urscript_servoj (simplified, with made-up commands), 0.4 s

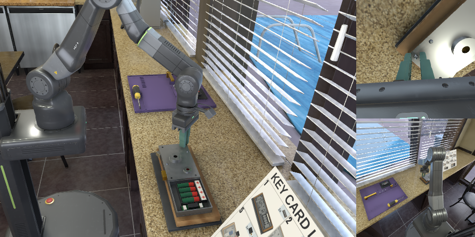R joints 27 45 78 0 57 -166, 515 -310 938, 0 0 -100, -66 -75 1, 14. Torso joints 481. Base. Camera 261 -1140 1544, 23 83 -51, 97 -24 5
servoj([0.4765, 0.7891, 1.3572, -0.0066, 0.9961, -2.8959])
rq_move(222)
set_torso([0.481])
set_base([0.000, 0.000, 0.0000])

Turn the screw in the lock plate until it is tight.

servoj([0.4770, 0.7927, 1.3525, -0.0039, 1.0006, -2.2755])
rq_move(254)
set_base([0.000, 0.000, -0.0001])
